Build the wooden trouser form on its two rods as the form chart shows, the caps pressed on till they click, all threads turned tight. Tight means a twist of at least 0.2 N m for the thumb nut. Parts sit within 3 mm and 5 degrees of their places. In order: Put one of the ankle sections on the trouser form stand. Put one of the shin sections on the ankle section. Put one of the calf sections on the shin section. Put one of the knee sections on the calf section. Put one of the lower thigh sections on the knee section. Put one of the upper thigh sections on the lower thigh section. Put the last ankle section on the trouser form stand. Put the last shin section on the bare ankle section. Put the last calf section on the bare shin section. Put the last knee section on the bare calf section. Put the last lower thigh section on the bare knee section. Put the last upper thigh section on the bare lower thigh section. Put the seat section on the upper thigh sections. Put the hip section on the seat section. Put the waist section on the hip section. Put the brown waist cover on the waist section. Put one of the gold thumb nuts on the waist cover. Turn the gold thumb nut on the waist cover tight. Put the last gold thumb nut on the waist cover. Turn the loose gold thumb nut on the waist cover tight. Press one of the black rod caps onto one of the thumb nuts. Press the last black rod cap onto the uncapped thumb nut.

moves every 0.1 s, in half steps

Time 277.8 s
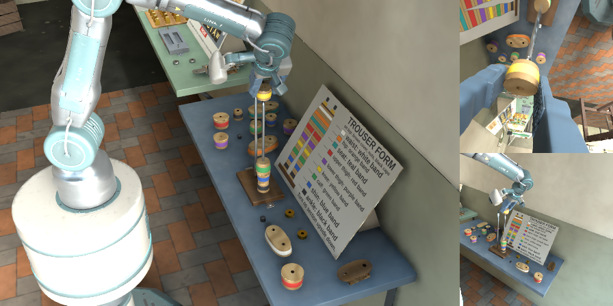C536 R512672548485583553403498476039e432586517

R498572501
R498590501
R499600503
R498600501
R498600501
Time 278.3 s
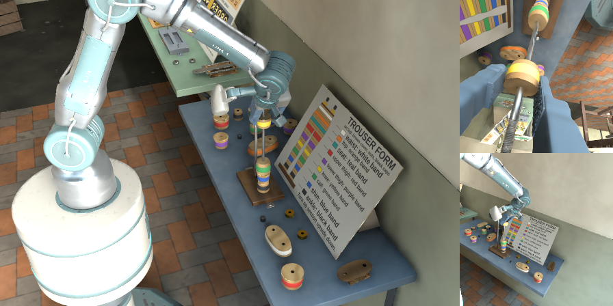C536 R512695548484583554403497476039e441590516

R498600501500500500500
R498598501
R498592501
R498570501
R498546501
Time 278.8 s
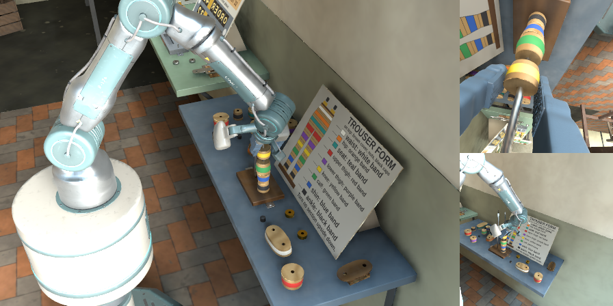C536 R512720548484583554403497476039e455598516

R498522501
hold
hold
R499498503500500500510
R498498501500500500509
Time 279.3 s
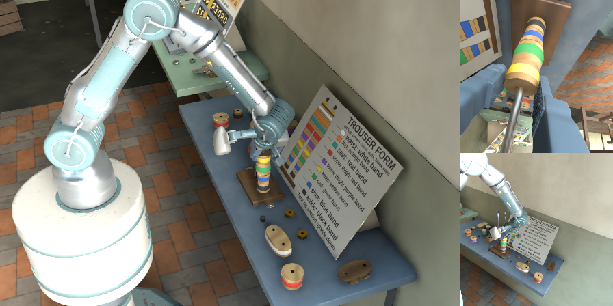C536 R511723548485583554403498476041e456599516

hold
hold
R500494500
R502472486
R504446470
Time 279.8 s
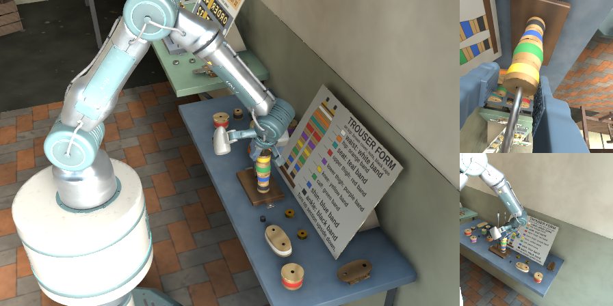C536 R512721547484583553403497476048e456599515

R501420449
R486416438500498500503
R443454446500494500503
R403504473499492498500
R387530522499490498500
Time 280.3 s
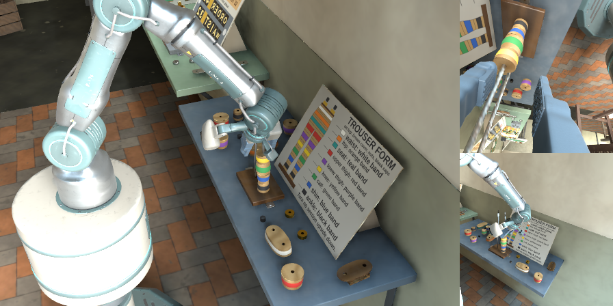C536 R505708535484583553404498473051e442591511

R398534565499490498500
R416534596498492501500
R432532609498494501503
R446530616500494500500
R455530621
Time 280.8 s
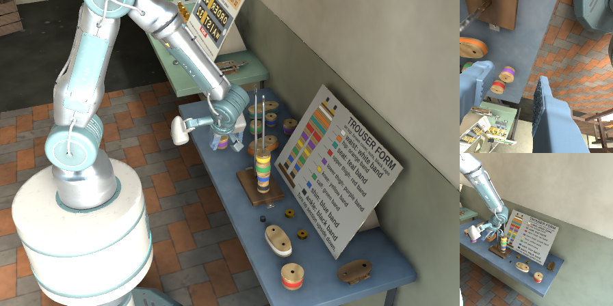C536 R483717555481584551406499467054e436588521

R467534624502496499500
R478536628502494499500
R489536628502494499500
R497536626502496499503
R502544617502496499500
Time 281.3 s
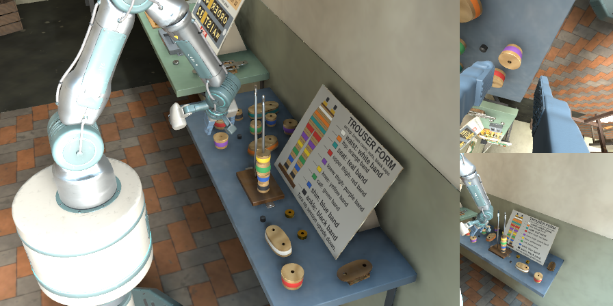C536 R477728591479584549407499462054e443593538

R507552604
R506560567
R500558529
R498536505
R500512500
